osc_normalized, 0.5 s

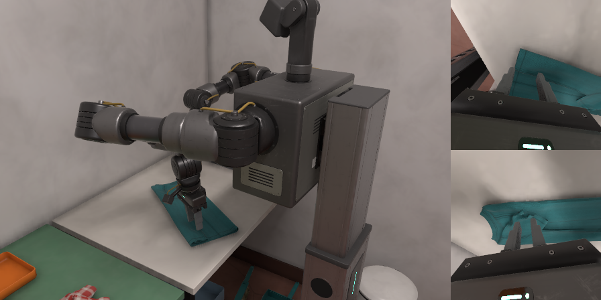R 504 -105 95, 2 10 -99, -96 26 0, 20. L 303 131 75, -4 -10 -99, 93 -36 0, 45. Base. Camera -354 889 764, 53 -75 -40, -81 -58 1

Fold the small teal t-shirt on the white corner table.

[0.039, 0.231, 0.001, 0.002, -0.004, 0.123, 0.63, -0.012, 0.021, 0.001, 0.001, 0.000, 0.021, 0.18, 0.000, 0.000, -0.101]
